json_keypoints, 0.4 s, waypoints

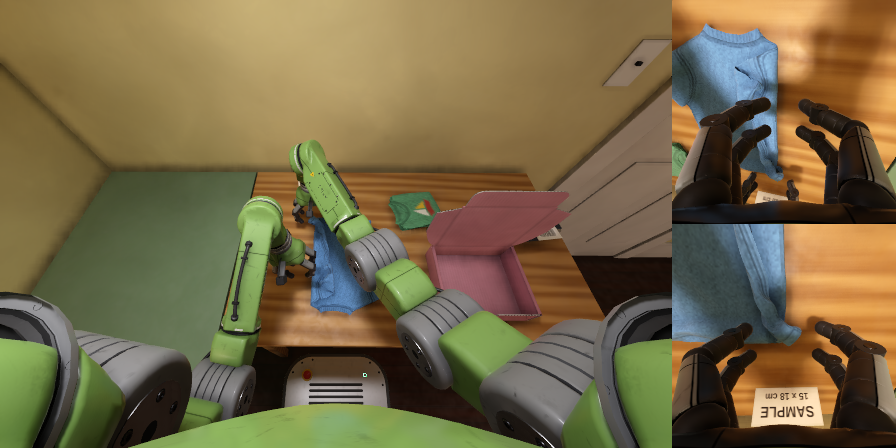R 578 72 58, 0 0 -100, 0 100 0, 69, tips 18 -42 147, 18 43 147, -18 43 147, -18 -43 147. L 378 102 90, 0 -18 -98, 0 98 -18, 30, tips 18 23 146, 18 -23 146, -18 -23 147, -18 23 147. Base. Head 0 57. Camera 103 1 749, 54 0 -84, 0 -100 0
{"right": {"points": [577.6, 71.1, 178.1, 577.9, 27.1, 57.9, 577.8, 116.2, 58.3], "thumb": [18.3, -42.5, 146.9], "index": [18.4, 42.6, 146.7], "middle": [-18.4, 42.6, 147.0], "ring": [-18.4, -42.8, 147.0]}, "left": {"points": [378.1, 123.3, 207.9, 378.3, 126.6, 85.3, 378.5, 77.3, 94.3], "thumb": [18.1, 23.3, 146.3], "index": [18.4, -22.9, 146.2], "middle": [-18.4, -23.1, 146.6], "ring": [-18.4, 22.7, 146.5]}, "base": [0.0, 0.0, 0.000], "head": [0.000, 0.998]}

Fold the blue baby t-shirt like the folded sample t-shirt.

{"right": {"points": [578.2, 72.2, 144.2, 578.5, 28.0, 24.0, 578.5, 117.6, 24.4], "thumb": [18.3, -42.1, 146.9], "index": [18.4, 43.0, 146.7], "middle": [-18.4, 42.1, 146.9], "ring": [-18.4, -43.1, 147.0]}, "left": {"points": [378.2, 123.4, 207.9, 378.4, 126.8, 85.3, 378.6, 77.4, 94.3], "thumb": [18.1, 23.4, 146.2], "index": [18.4, -23.0, 146.1], "middle": [-18.4, -23.2, 146.6], "ring": [-18.4, 22.8, 146.5]}, "head": [0.002, 0.998]}
